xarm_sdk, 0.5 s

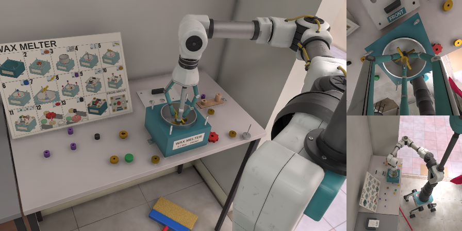R 455 -271 95, 0 0 -100, -99 -17 0, 29, tips 0 -20 199, 19 11 200, -18 11 200. Base. Camera 0 390 753, 45 -63 -64, -74 -66 13
arm.set_servo_cartesian([454.9, -270.7, 95.2, -179.9, 0.0, -80.3])
arm.set_gripper_position(139)
arm.move_thumb(0.0, -19.8, 199.1)
arm.move_index(18.7, 11.0, 199.9)
arm.move_middle(-17.6, 10.6, 199.6)
base.move(0.0, 0.0, 0.0)

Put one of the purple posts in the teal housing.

arm.set_servo_cartesian([455.2, -271.4, 133.9, -180.0, 0.1, -81.3])
arm.set_gripper_position(151)
arm.move_thumb(0.0, -21.8, 199.1)
arm.move_index(19.5, 11.4, 199.9)
arm.move_middle(-18.4, 11.3, 199.5)
